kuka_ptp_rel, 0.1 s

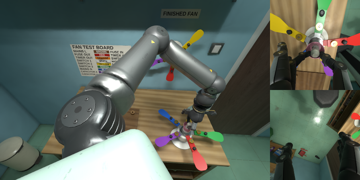R joints -37 144 47 102 -75 38 54, 522 -270 459, 0 0 -100, 0 100 0, 126, tips 0 -75 145, 23 74 147, 0 74 147, -23 74 147. L joints 106 40 -129 100 -61 4 -156, 536 273 182, 3 4 -100, -56 -83 -5, 19, tips 0 19 145, 23 -85 142, 0 -17 146, -23 -77 145. Torso joints 876. Base. Head 64 42. Camera 93 75 789, 32 66 -67, 90 -44 0

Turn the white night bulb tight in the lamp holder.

L: GRIP(19.7)
L: SET_index({index_x 0.0, index_y 1.3, index_z -0.2})
